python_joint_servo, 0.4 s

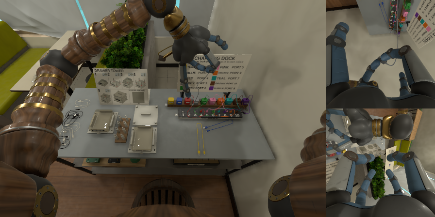R joints 46 98 -45 91 127 -94 20, 623 -126 810, 1 71 -71, 71 49 50, 56, tips 0 -38 179, 37 1 179, 0 38 179, -38 0 179. L joints 22 84 -63 117 93 -78 -47, 526 -171 565, 0 -62 -78, 78 49 -39, 9, tips 0 13 163, 116 0 177, 0 -15 163, -116 0 177. Torso joints 513. Base. Head 0 54. Camera 112 -2 887, 58 0 -81, 0 -100 0
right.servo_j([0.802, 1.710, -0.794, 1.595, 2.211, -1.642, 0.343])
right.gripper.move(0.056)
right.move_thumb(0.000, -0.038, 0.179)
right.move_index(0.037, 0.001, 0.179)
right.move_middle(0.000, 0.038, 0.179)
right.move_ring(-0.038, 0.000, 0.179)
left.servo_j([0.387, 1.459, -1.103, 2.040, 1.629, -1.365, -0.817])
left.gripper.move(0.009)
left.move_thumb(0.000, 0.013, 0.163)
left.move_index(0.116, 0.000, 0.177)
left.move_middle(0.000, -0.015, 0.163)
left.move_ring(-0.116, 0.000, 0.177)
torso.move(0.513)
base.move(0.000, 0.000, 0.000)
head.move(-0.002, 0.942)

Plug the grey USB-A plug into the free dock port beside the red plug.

right.servo_j([0.802, 1.712, -0.793, 1.591, 2.213, -1.644, 0.342])
right.move_middle(0.000, 0.037, 0.179)
left.servo_j([0.532, 1.433, -0.953, 1.961, 1.782, -1.464, -1.396])
left.gripper.move(0.000)
left.move_thumb(0.000, 0.004, 0.156)
left.move_middle(0.000, -0.001, 0.152)
left.move_ring(-0.116, 0.000, 0.176)
torso.move(0.511)
head.move(-0.001, 0.943)
